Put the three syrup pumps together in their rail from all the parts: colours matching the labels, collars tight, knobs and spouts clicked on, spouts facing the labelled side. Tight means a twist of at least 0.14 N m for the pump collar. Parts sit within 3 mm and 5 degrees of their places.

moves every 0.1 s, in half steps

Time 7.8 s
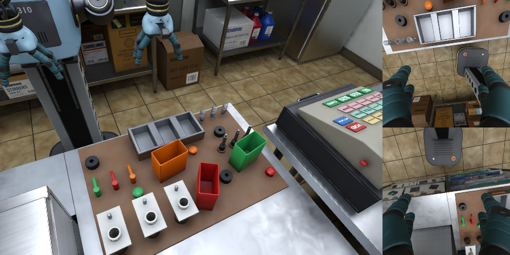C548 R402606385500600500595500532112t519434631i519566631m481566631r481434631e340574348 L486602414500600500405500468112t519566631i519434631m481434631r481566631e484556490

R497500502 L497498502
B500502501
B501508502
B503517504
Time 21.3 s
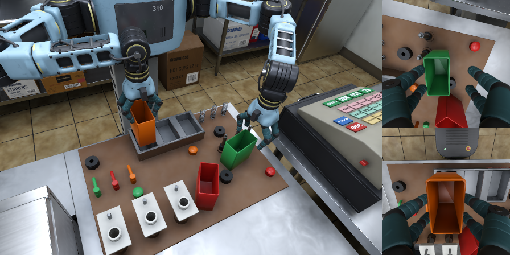C548 R476628377500600500589500546050t519467630i519533631m481533631r481467631e401580362 L563634367500600501562500422070t519543631i519457631m481457631r481543631e575575443

hold
hold
hold
R501510503 L484494505500498500500
R502520501 L468492506500496500500
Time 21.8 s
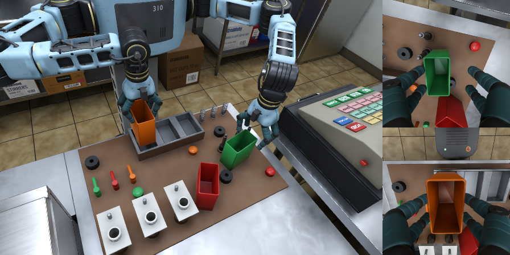C548 R476629377500600500589500546050t519467630i519533631m481533631r481467631e401580362 L563634367500600501562500422070t519543631i519457631m481457631r481543631e575575443

R502522501 L461496507
R501516503 L465502507500496500500
R499512502 L478504504
R499510502 L489502503
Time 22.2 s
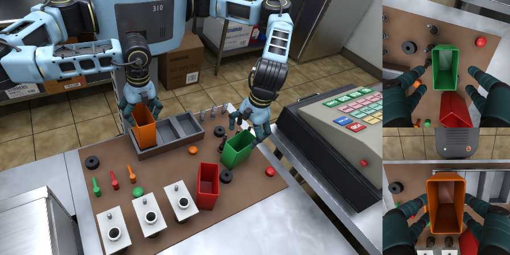C548 R476632377500600500589500546050t519467630i519533631m481533631r481467631e401581362 L557634368501600501564500423070t519543631i519457631m481457631r481543631e575575442

R499512502
R499516502
R499522502
R499528502
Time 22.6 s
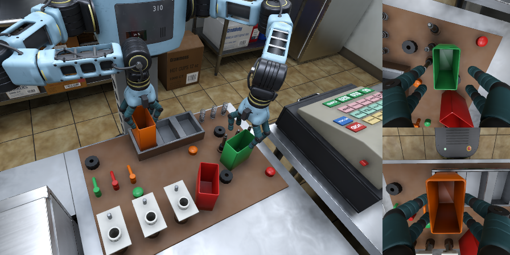C548 R476635377500600500589500546050t519467630i519533631m481533631r481467631e401583361 L557634368500600501564500423070t519543631i519457631m481457631r481543631e575575442

R499530502
R498530504
R498524504
R501518503
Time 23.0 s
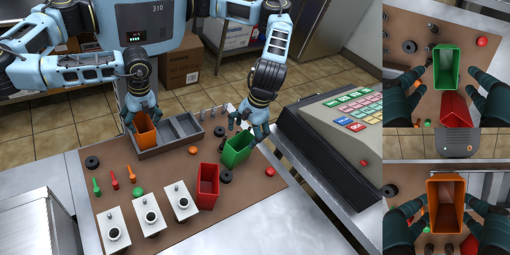C548 R476641377500600500589500546050t519467630i519533631m481533631r481467631e401585362 L557634368500600501564500423070t519543631i519457631m481457631r481543631e575575442

R501512503
R499508502
hold
hold
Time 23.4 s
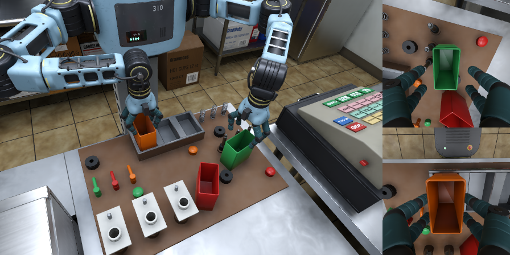C548 R476642377500600500589500546050t519467630i519533631m481533631r481467631e401586362 L557634368500600501564500423070t519543631i519457631m481457631r481543631e575575442

Rt500514497i500477494m500477494r500523494 L499510502
R499500502t500505500i500492499m500492499r500508499 L497522501497502501500
Rt500499500i500501500m500501500r500499500 L499534502
Rt500497500i500503500m500503500r500497500 L499540502
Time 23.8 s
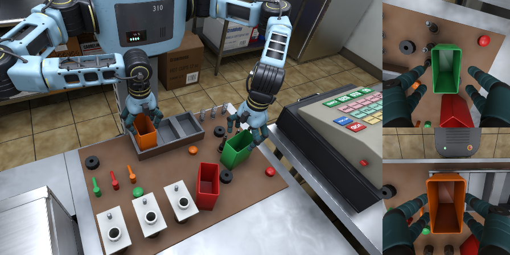C548 R476642377500600500589500546053t519465631i519535631m481535631r481465631e401586361 L557638368500600500564500423070t519543631i519457631m481457631r481543631e575576442

Rt500495500i500504500m500504500r500495500 L499542502500502500500
R499496502t500495500i500505500m500505500r500495500 L499540502t500494500i500506500m500506500r500494500
R498476499 L499530502t500488500i500512500m500512500r500488500
R497452494t500501500i500500501m500499500r500501500 L498520504t500496500i500502500m500503500r500498500
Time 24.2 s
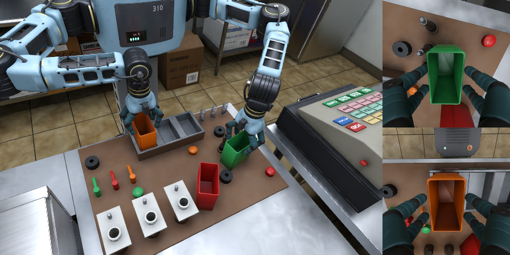C548 R476640377500600500589500546063t519461631i519539631m481539631r481461631e401586361 L557645368500600500563500422055t519535631i519464631m481464631r481536631e575579442

R495428475i500498500m500498500r500501500 L498510504t500492499i500513499m500513499r500487499
R494414452t500504500i500496500m500496500r500504500 Lt500483496i500528493m500528493r500473493
R492418419t500507500i500489499m500490499r500511499e491464504 Lt500471491i500543483m500542483r500458483
R489434395t500504500i500496500m500496500r500504500 Lt500472491i500542483m500542483r500458483
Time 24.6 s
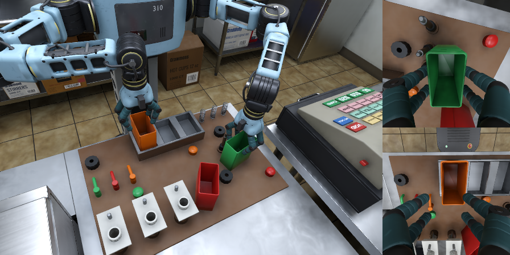C548 R475627367500600500589500546050t519466631i519533631m481533631r481467631e399581362 L557646368500600500563500422049t519533630i519467631m481467631r481533631e575580442

R487456378t500509499i500488498m500487498r500512498 Lt500475493i500538486m500538486r500462486
R485472368t500500501i500499500m500500501r500500501 Lt500478494i500535488m500535488r500466488
R483486363t500504500i500493499m500493499r500507499 Lt500480495i500532490m500532490r500468490
R484496361t500500501i500500501m500500501r500500501 L499492502t500481496i500530491m500530491r500470491
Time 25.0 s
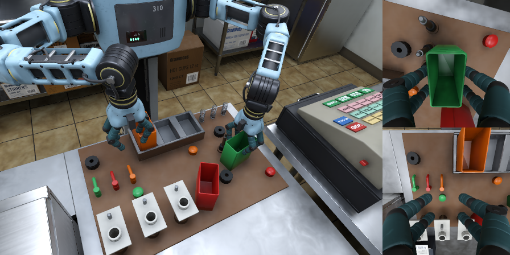C548 R473622345500600501589499546040t519470631i519527630m481527630r481473630e399579362 L557646368500600500563500422050t519533630i519467631m481467631r481533631e575580442

R484502361t500504499i500495499m500494499r500505499 L499476502t500482496i500529491m500529491r500471491
R483506363t500500501i500502501m500502501r500498501e540496492 L499454502498504499500r500472492
R483510363t500499500e552498491 L496422503500520500500t500483496i500528492m500528492
R484516366e565498491 L494396503500538500500
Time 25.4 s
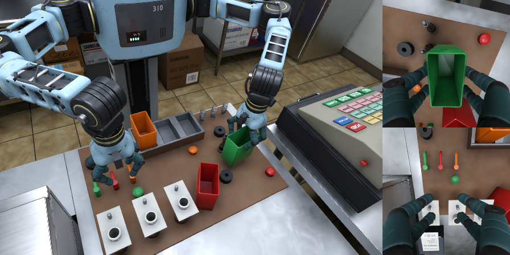C548 R471623323500600502589499546040t519471631i519527631m481527631r481473631e405579361 L556639368500600500560500420050t519533630i519467631m481467631r481533631e575577443

R485528368i500502500m500502500e580502494 L483382502500558500500
R487538378r500499500 L470380500500568500500
R489548409t500501500 L450394501500570500500
R493550444 L430418500501568498500
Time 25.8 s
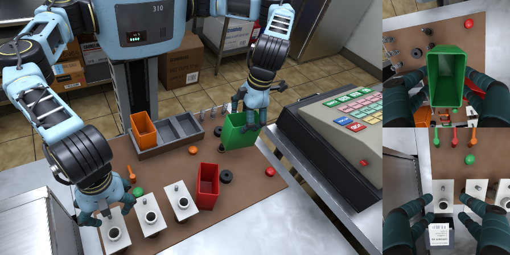C548 R469630301501600502589498546042t519471631i519529631m481529631r481471631e419580360 L551618368500600499523499403050t519533630i519467631m481467631r481533631e573570442

R495536475 L410454500501568498500
L394484501503570499500
L385510505502572501500e465498464
R498502504 L380524514502574501500
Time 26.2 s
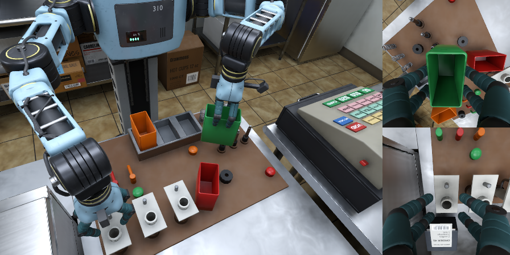C548 R468633299500600501589499546042t519471631i519529631m481529631r481471631e422581360 L535615367501600500486500401050t519533630i519467631m481467631r481533631e568567436

L380530528499576502500
L382532540499576502500
L388532555499576502500
L393530564502576501500
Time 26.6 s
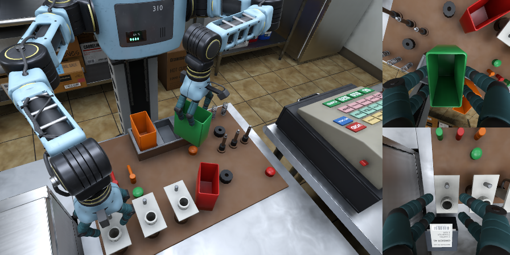C548 R468633299500600500589500546042t519471631i519529631m481529631r481471631e422582360 L515620373501600500444500417050t519533630i519467631m481467631r481533631e564568432

L399532569502574501500
L405532570502570501500
L425532558501554503500
L447528545501538503500
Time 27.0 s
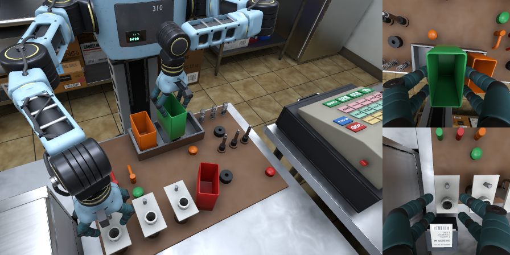C548 R468633299500600500589500546042t519471631i519529631m481529631r481471631e422582360 L497627385501600500414501449050t519533630i519467631m481467631r481533631e560571429

L471518525
hold
L497500505500502500500
hold
hold
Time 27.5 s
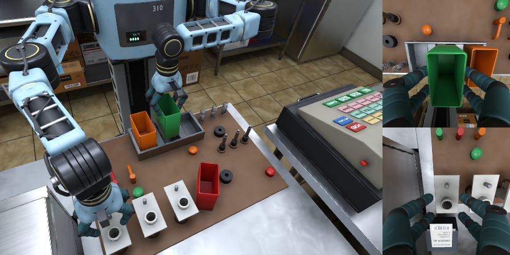C548 R468633299500600500589500546042t519471631i519529631m481529631r481471631e422582360 L494629387500600500411500454050t519533630i519467631m481467631r481533631e559572428

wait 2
L503500504
R502498505
hold
L503498504
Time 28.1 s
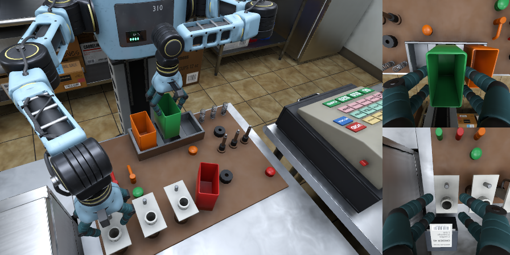C548 R468633299500600500589500546042t519471631i519529631m481529631r481471631e422582360 L495629387500600500411501454050t519533630i519467631m481467631r481533631e559572428

hold
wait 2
R499508506 L500508504
R498520508 L500518504
R500532509 L502522505
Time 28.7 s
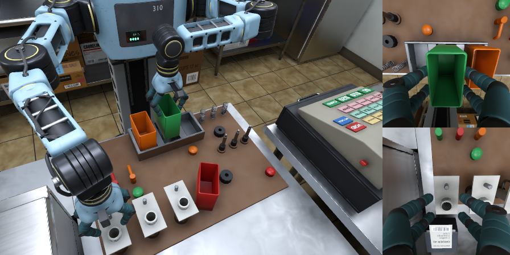C548 R468635299500600500589500546042t519471631i519529631m481529631r481471631e421582360 L495630387501600500411501454050t519533630i519467631m481467631r481533631e559572428

R500538509 L500518504
R500540509 L501512503
R499536506t500506500i500494500m500494500r500506500 L501510503
R500528504t500512500i500488500m500488500r500512500 L501512503
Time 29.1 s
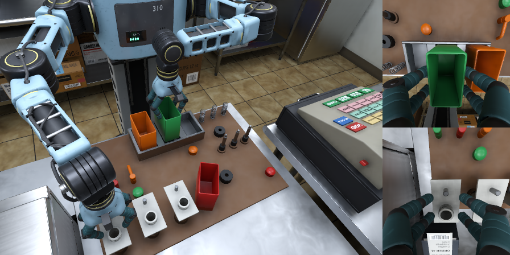C548 R468642300500600500589500546039t519473631i519528631m481528631r481472631e420585360 L495633387501600500411501454050t519533630i519467631m481467631r481533631e559574428

R500520504t500511500i500488500m500488500r500512500 L501516503
R500510504t500507498i500490497m500489497r500511497 L501522503
Rt500513494i500478490m500477490r500524489 L501528503
Rt500520489i500469482m500465480r500536480 L501530503
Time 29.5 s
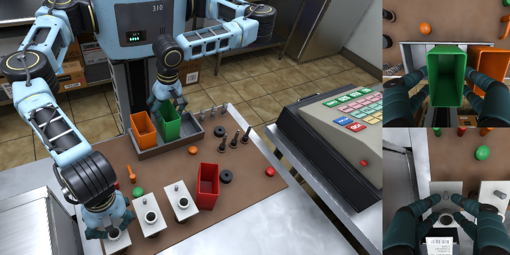C548 R468644300500600500589500546010t519486629i519512628m481519631r481480631e420587360 L495637387501600500411501454050t519533630i519467631m481467631r481533631e559576427

Rt500517491i500473484m500464480r500536479 L501530503
Rt500509496i500484492m500472486r500529485 L501524503
Rr500530485 L501518503
Rt500511495i500481489m500468483r500533482 L501512503
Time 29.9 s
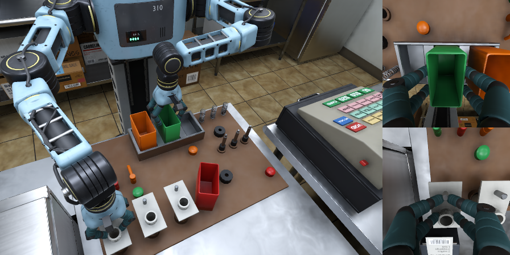C548 R468644300500600500589500546004t518489627i519509627m481519630r481481631e420587360 L495642387501600500411501454050t519533630i519467631m481467631r481533631e559578427

Rt500514493i500477486m500465480r500536479 L501508503
Rt500509496i500484492m500472486r500529485
hold
R500498504t500508497i500486493m500473487r500528487
R501494503t500506498i500488494m500475489r500526488
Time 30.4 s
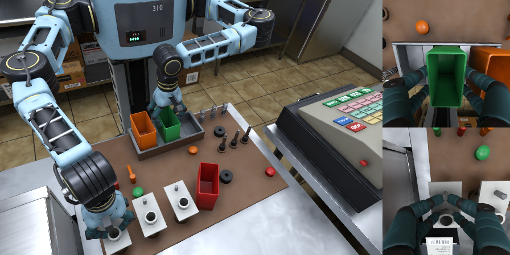C548 R468644300500600500589500546004t518489627i519509627m481519630r481481631e420587360 L495643387500600500411501454050t519533630i519467631m481467631r481533631e559578427

R501484503
R501472503m500476489
R500460504r500525488
R500454504i500489495r500525489
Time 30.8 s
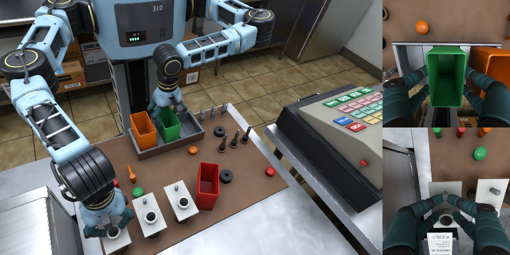C548 R468640300500600500589500546004t518489628i519509627m481519630r481481631e420585360 L495643387500600500411501454050t519533630i519467631m481467631r481533631e559578427

R500456504t500507497i500488494m500475488r500526488
R500462504t500509496i500485492m500472486r500529486
R500474504t500511495i500482490m500469484r500532483
Rt500512494i500480489m500468483r500533482
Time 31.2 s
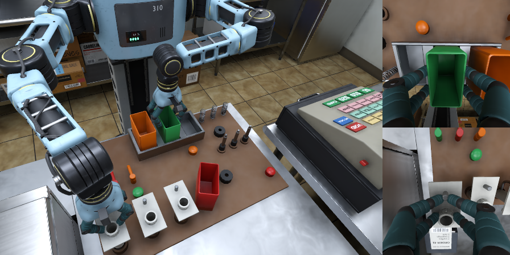C548 R468634300500600500589500546003t518489628i519509627m481519630r481481631e420583360 L495643387500600500411501454050t519533630i519467631m481467631r481533631e559578427

Ri500481489
R500496504t501511495
Rm500469483
hold
R499486506r500532483 Lt500491499i500515497m500515497r500485497
R500468509 Lt500499500i500499500m500499500r500499500
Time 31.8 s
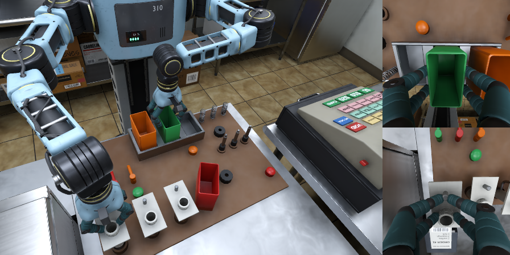C548 R468634300500600500589500546003t519489627i519509627m481519630r481481631e420582360 L495643387500600500411501454050t519533630i519467631m481467631r481533631e559578427

R502446526 Lt500502500i500498500m500498500r500502500
R505428550e469466500 Lt500504500i500496500m500496500r500504500
R509426579e446468504 Lt500506500i500496500m500496500r500506500
R511432600 L500498504i500496500m500496500
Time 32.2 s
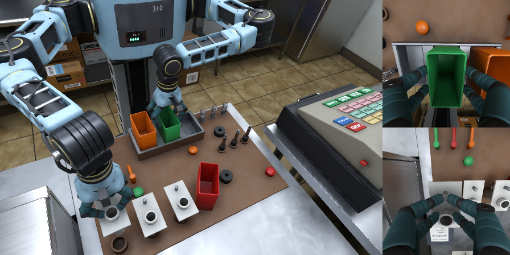C548 R469624306500600499589500545003t519489627i519509627m481519630r481481631e414578360 L495643387500600500411501454059t519537631i519463631m481463631r481537631e559578427

R512444616 L500486504t500502500r500503500
R512456624 L500466504i500499500m500499500r500501500
R512466628502502501500 L503444504496486503500t500496500i500505500m500505500r500495500
R513472631 L508428506495464506500t500491500i500513499m500513499r500487499e518466518
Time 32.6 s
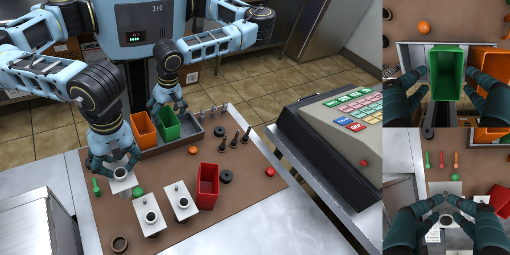C548 R471616323500600499589500545003t519489627i519509627m481519630r481481631e404576361 L495639387500600500411500454063t519539631i519461631m481461631r481539631e560576428

R515476632 L518424514492442512500t500496500i500506500m500506500r500494500e531462532
R515478632503500499500 L526430523493428514500t500487498i500519496m500519496r500481496
R515478632e491486504 L540446532493420517500t500500501i500498500m500498500r500501500
R515480632503500499500 L551470540495418518500t500502501r500504501
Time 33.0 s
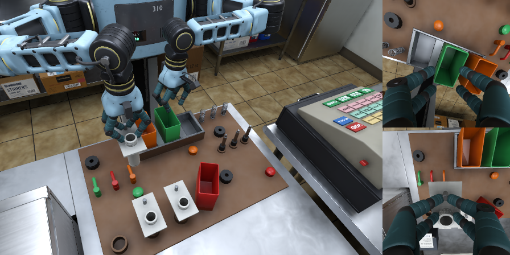C548 R473612348501600498589500545003t519489627i519509627m481518630r481481631e400575362 L499626390494600494437491423037t519528630i519475630m481475629r481525629e567570435

R515482632 L558496544496418521500t500503501i500494502m500494502r500506502
R514484629 L560518545498420521500i500498501
R513490615 L558532544501420523500t500497500i500505500m500505500r500495500
R509496590 L555540542503420524500t500489498i500517496m500517496r500482496
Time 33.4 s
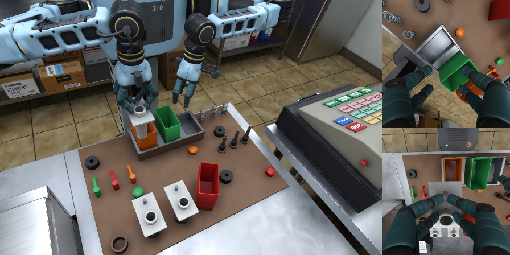C548 R476609369501600498590500544003t519489627i519509627m481518630r481481631e401572363 L509627397486598486482484403045t519531631i519470631m481470631r481530631e579573449

R507500560 L553544541504420527500t500498500i500503500m500503500r500497500
R501502532 L551546540504422527500t500490497i500514496m500514496r500486496
L551546540506422528500t500499501i500497502m500497502r500503502
L551548540508424529500t500496500i500505500m500505500r500495500e523528602
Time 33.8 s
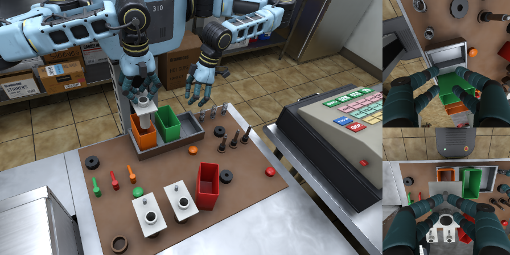C548 R477609377501600499590500544003t519489627i519509627m481518630r481481631e403572362 L518635404478595480531487406024t519522629i519481629m481482629r481518629e587580466

R499498502 L546546537509430527500t500502502i500494502m500494502r500506502
L540544532508442524500i500496501m500496501
L528534524507458517500
R499498502 Lt500501500
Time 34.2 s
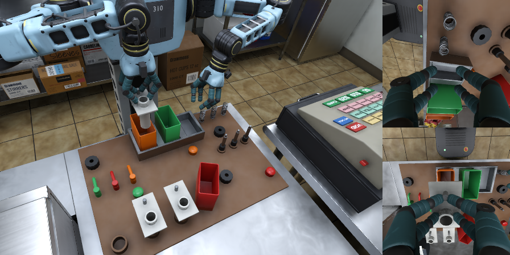C548 R477609377501600500590500545003t519489627i519509627m481518630r481481631e403572362 L525643409472593474564498423031t519524631i519477631m481477631r481523631e589584482

hold
L499502502500498500500
hold
hold
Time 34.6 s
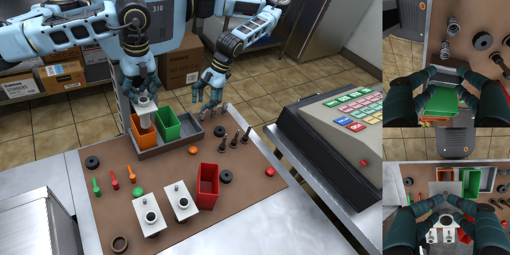C548 R477609377501600500590500545003t519489627i519509627m481518630r481481631e404572362 L526644409472592474567500426032t519524631i519476631m481476631r481524631e589584483

hold
hold
R497500501 L497498501
hold
hold
R497498501 L497500501
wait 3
R495506509 L499510502
